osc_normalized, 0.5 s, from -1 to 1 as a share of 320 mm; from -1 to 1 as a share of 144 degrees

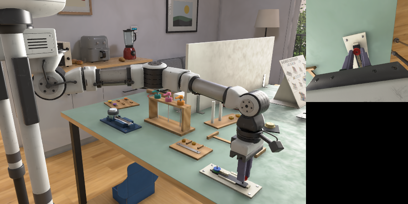R 568 -553 891, -1 1 -100, -100 -1 1, 22. Base. Camera -53 -832 1317, 65 70 -30, 73 -68 -1

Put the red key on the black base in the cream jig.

[0.000, 0.000, -0.017, 0.000, 0.000, 0.000, 1.00, 0.000, 0.000, 0.000]
